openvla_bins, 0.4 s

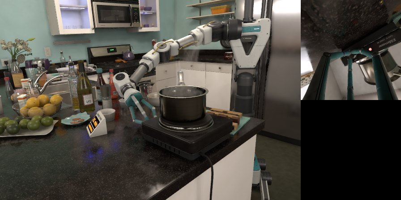R 0 92 862, 47 61 -63, 59 -75 -29, 12, tips 0 -6 199, 10 2 197, -21 8 199. Base. Camera 371, -5 -96 -28

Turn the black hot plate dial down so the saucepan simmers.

128 128 128 116 112 144 0 128 130 127 124 126 126 131 126 127 128 128 128
